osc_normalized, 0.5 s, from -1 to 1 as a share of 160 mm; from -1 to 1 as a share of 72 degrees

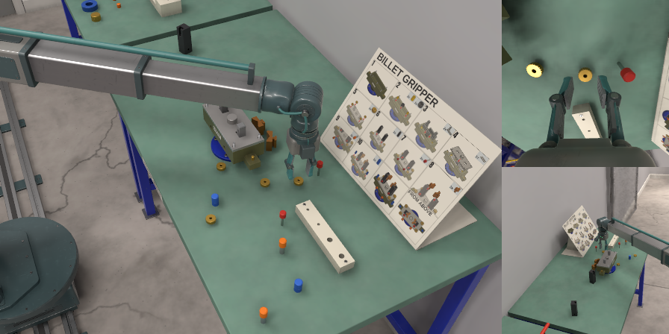R 804 -572 48, 0 0 -100, 97 -26 0, 38. Base. Camera 273 -1321 1027, 32 61 -73, 89 -46 0

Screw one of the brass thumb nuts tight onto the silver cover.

[-0.001, -0.005, -0.112, 0.000, 0.000, 0.007, 0.22, 0.000, 0.000, 0.000]
